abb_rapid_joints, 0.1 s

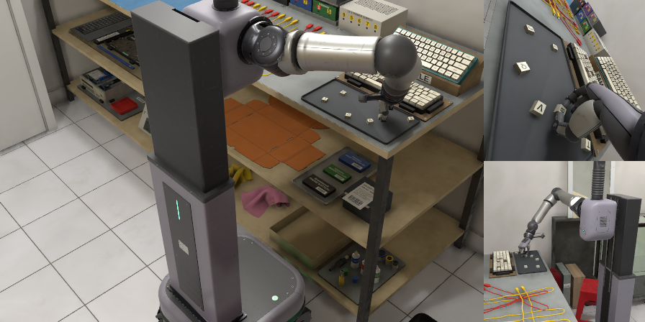R joints 139 70 4 117 -80 -13 -18, 411 -240 7, 0 0 -100, 74 67 0, 5, tips 14 26 91, 15 51 92, 5 36 54, -8 35 48. Torso joints 800. Base. Camera -784 -1043 976, 50 60 -62, 75 -66 -4
MoveAbsJ [139.3,70.4,3.9,117.5,-79.9,-12.8,-18.2], vmax, fine, tool0;
g_MoveTo 5.1;
Set_thumb [14.5,25.8,90.7];
Set_index [14.9,50.6,92.2];
Set_middle [5.3,36.3,54.3];
Set_ring [-8.4,34.6,48.4];
Set_torso [799.6];
Set_base [0.0,0.0,0.0];

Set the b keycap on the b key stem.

MoveAbsJ [145.9,71.1,0.7,119.2,-80.0,-15.8,-16.9], vmax, fine, tool0;
g_MoveTo 0.0;
Set_thumb [14.8,32.5,88.0];
Set_index [16.1,43.8,89.0];
Set_middle [5.3,37.3,52.6];
Set_ring [-8.3,34.7,48.3];
